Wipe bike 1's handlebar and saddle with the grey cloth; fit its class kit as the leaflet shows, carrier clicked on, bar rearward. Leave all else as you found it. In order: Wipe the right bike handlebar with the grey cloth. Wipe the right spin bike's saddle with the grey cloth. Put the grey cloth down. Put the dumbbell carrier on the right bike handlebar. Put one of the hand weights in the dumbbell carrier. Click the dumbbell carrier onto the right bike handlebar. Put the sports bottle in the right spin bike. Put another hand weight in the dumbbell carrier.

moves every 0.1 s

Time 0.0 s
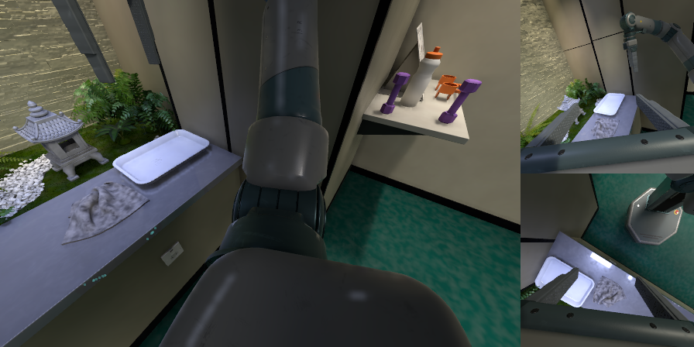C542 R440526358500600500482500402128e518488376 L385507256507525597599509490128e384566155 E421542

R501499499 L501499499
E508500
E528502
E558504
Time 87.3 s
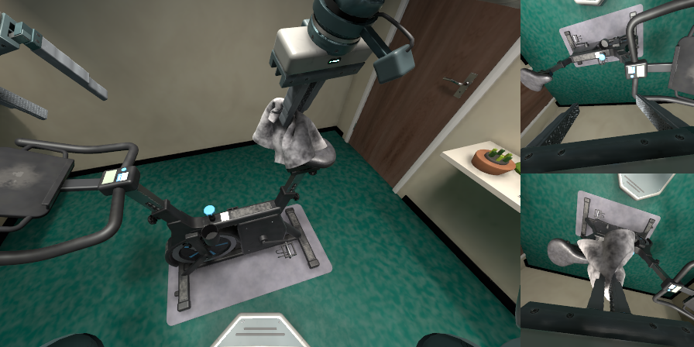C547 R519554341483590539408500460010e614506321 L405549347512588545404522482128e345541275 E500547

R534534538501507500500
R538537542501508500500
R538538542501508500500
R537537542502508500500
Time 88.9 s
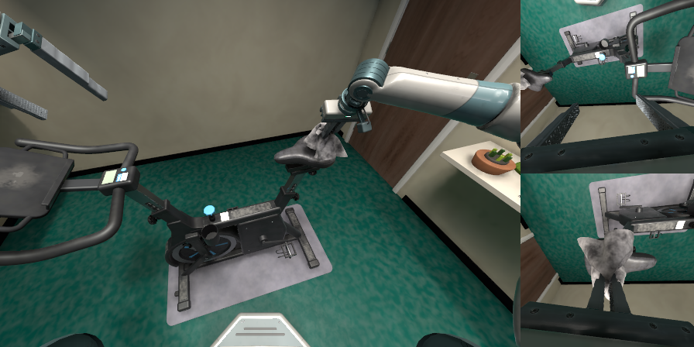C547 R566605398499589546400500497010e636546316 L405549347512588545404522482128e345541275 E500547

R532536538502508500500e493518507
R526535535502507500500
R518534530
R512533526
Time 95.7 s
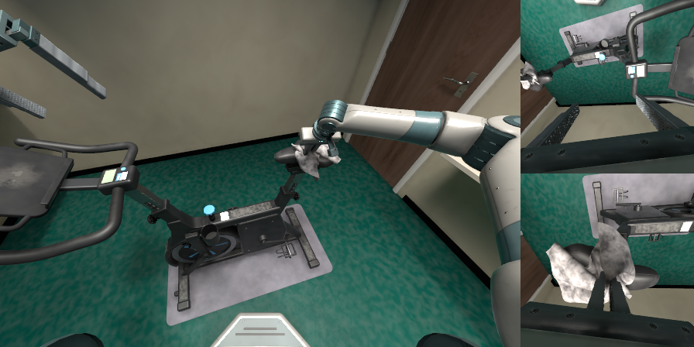C547 R553630403497589546400500493010e625558325 L405548347512588545404522482128e345541276 E500547

R491497531
R497498543502499500500
R508499547503502500500
R523500543503504500500
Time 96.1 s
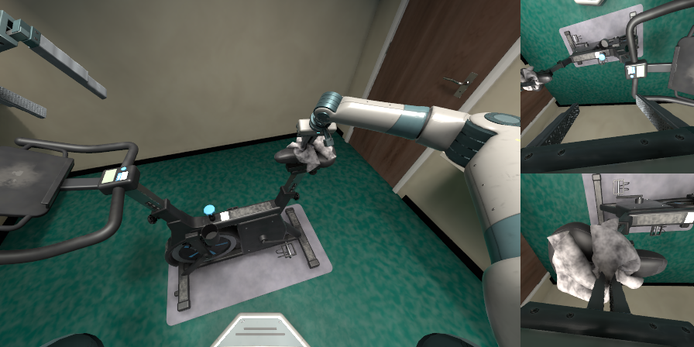C547 R553628416496588546400500493010e620559329 L405548347512588545404522482128e346541276 E500547

R535502537503505500500e497501502
R545502529502506500500
R552501520502507500500
R551501501501508499500
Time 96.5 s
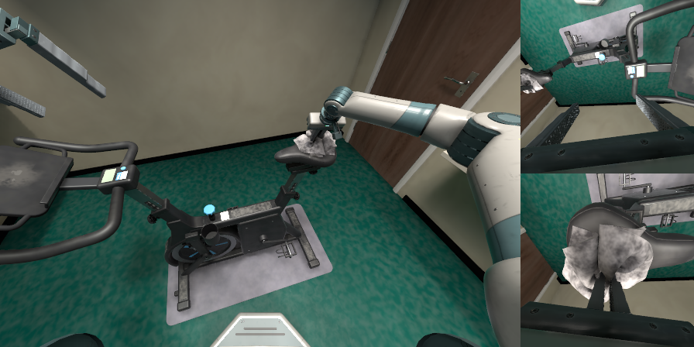C547 R564628425498588548400499498010e621558328 L405548347512588545404522482128e346541276 E500547

R546501481500507499500
R534502464499506499500
R521503455497504500500e528499479
R505505452497501500500e520499484
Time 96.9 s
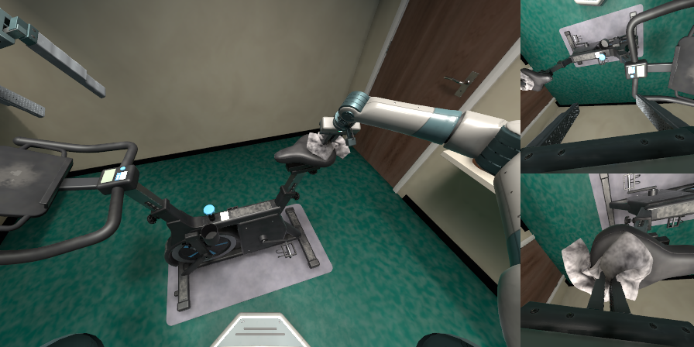C547 R575628417502587549400499505010e631558321 L405548347512588545404522482128e345541276 E500547

R490505455496499500500e512499490
R473504464497496500500e499499501
R459503474497494500500
R449501483498492500500
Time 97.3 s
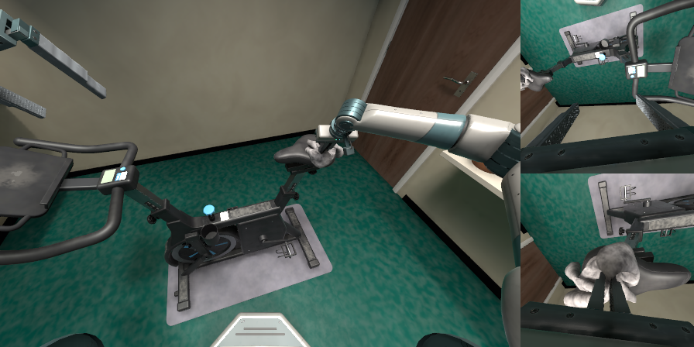C547 R567629405500588547400500500010e633558319 L405548347512588545404522482128e345541276 E500547

R444501490498491500500
R443500495499490501500
R443499497500490501500e468502522
R443500496500490501500e468500521
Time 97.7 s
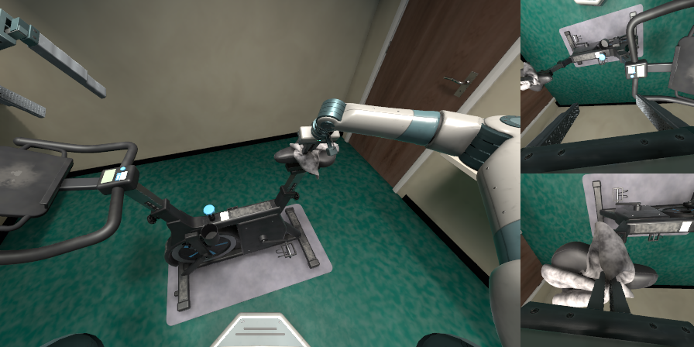C547 R552629404497589546400500492010e624559326 L405548347512588545404522482128e345541276 E500547

R443501494500490501500
R444503493500490501500
R448504492500490500500
R454504493500491500500
